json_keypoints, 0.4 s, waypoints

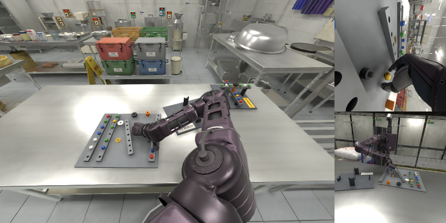R 448 -276 20, 46 -53 -71, 76 65 0, 22, tips 12 16 105, 13 63 106, 5 37 62, -8 34 56, -18 32 50. Base. Head -52 44. Camera 101 -68 531, 44 -57 -70, -79 -61 0
{"arm": {"points": [393.1, -212.3, 105.3, 432.5, -290.0, 20.1, 464.1, -262.9, 20.1], "thumb": [12.2, 15.8, 104.6], "index": [12.7, 63.3, 105.7], "middle": [5.3, 36.6, 62.0], "ring": [-8.1, 33.5, 55.5], "little": [-18.2, 32.5, 49.6]}, "base": [0.0, 0.0, 0.000], "head": [-0.909, 0.770]}

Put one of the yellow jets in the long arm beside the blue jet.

{"arm": {"points": [392.6, -212.4, 104.4, 435.6, -287.3, 19.4, 460.9, -265.4, 19.5], "thumb": [13.2, 21.7, 104.6], "index": [12.7, 57.3, 105.7], "middle": [5.3, 36.8, 61.8], "little": [-18.1, 32.5, 49.7]}, "base": [0.1, 0.0, 0.001]}
